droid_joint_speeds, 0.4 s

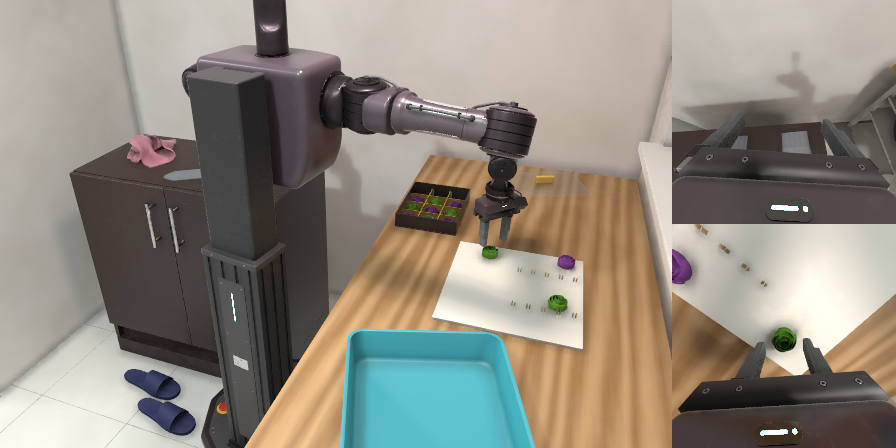R joints 93 95 -114 109 -70 -7 48, 329 -465 66, 0 0 -100, -82 57 0, 54. L joints 11 -1 7 119 39 -79 -50, 571 344 233, 73 18 -66, 8 -98 -18, 110. Torso joints 737. Base. Camera -956 -776 809, 75 46 -48, 51 -86 -2

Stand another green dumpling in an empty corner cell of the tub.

[0.00, -0.01, 0.00, 0.01, 0.00, 0.00, 0.02, 0.51, 0.00, 0.00, 0.00, 0.00, 0.00, 0.00, 0.00, 0.00, 0.000, 0.000, 0.000, 0.000]
